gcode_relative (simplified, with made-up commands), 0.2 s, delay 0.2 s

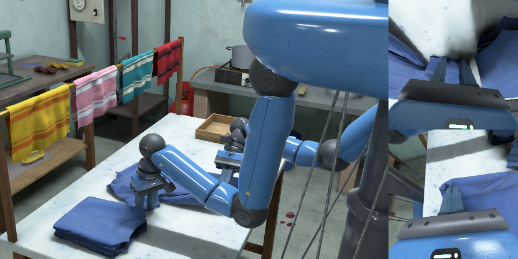R 323 233 65, -67 42 -62, 55 83 -3, 3. L 334 475 15, 16 8 -98, -42 91 0, 32. Base. Camera -790 598 759, 90 -21 -39, -21 -98 5

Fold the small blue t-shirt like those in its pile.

T1 G91 G1 X0.0 Y0.0 Z0.0 A0.0 B0.0 C0.0 S0.3
T2 G91 G1 X0.0 Y-0.1 Z0.0 A0.2 B0.0 C0.0 S23.1
